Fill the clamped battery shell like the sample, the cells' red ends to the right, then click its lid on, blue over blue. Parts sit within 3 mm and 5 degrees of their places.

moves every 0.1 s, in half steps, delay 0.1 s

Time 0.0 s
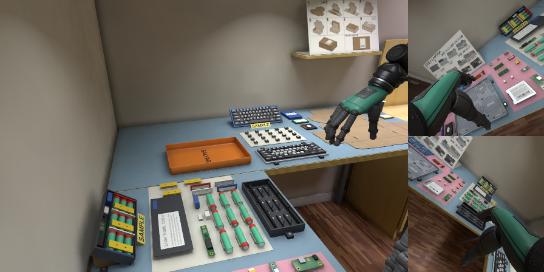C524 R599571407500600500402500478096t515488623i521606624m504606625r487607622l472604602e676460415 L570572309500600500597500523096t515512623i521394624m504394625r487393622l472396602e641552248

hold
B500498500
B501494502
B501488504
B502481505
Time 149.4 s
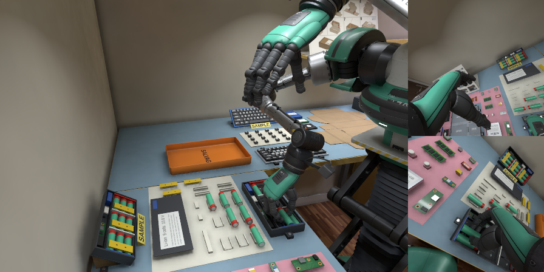C524 R552622393525597505405526481013t515532624i524560625m506560625r490542556l478541551e550556479 L531527365500600500590500543096t515512623i521394624m504394625r487393622l472396602e603524323

R500498500t500503499i500498499m500499499
R500490500t500499500i500501500m500501500
R500480500t500499500i500502500m500502500
R500466500t500499500i500502500m500502500
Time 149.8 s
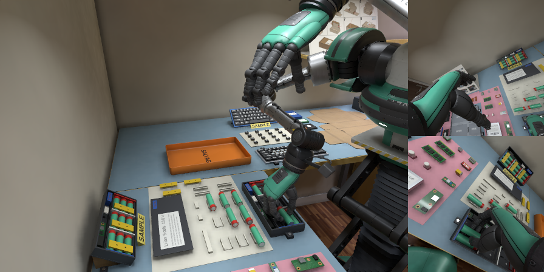C524 R552621393525597505405526481016t514530624i524561625m506561625r490542556l478541551e550556479 L531527365500600500590500543096t515512623i521394624m504394625r487393622l472396602e603524323

R499456498499500502500t500498500i500503500m500502500
R488462490498500506500t500496500i500505500m500505500r500499502l500500502
R472476481499500510500i500505500r500498506l501497503e490484485
R448486466497500518500l501498505
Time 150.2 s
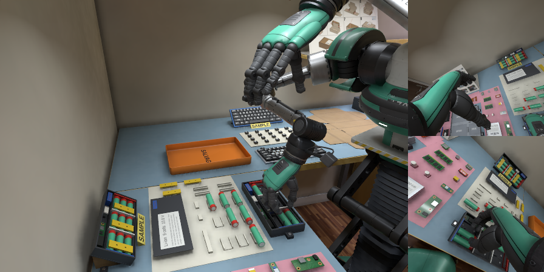C524 R550614392523597504405523481023t514527624i524565625m506565625r490541558l478541552e549554479 L531527365500600500590500543096t515512623i521394624m504394625r487393622l472396602e603524323

R428490454497500524500l500499502
R425500451496498528500r500500502l500500502
R432512457496498526500r500500502l501500502
R452528471497500518500l501500502
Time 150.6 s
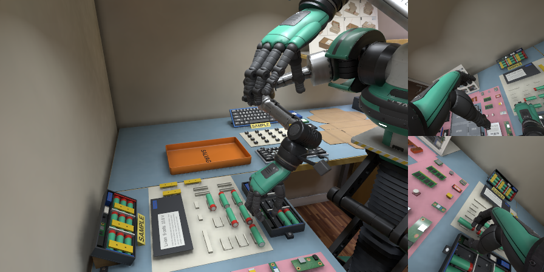C524 R534613382505600502402505480026t514526624i524567625m506567625r490540563l478539557e547553471 L531527365500600500590500543096t515512623i521394624m504394625r487393622l472396602e603524323

R474536484497500510500r500500502l501500502e503508484
R492532493r500500502l500500502
R498518499
R501510502
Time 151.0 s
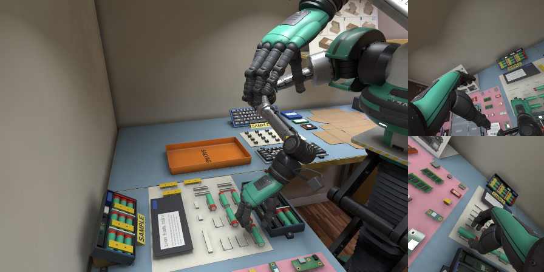C524 R530619380501600501402501480026t514526624i524567625m506567625r490540565l478539559e547554468 L531527365500600500590500543096t515512623i521394624m504394625r487393622l472396602e603524323

hold
R500500500
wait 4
R500504500
R500508500
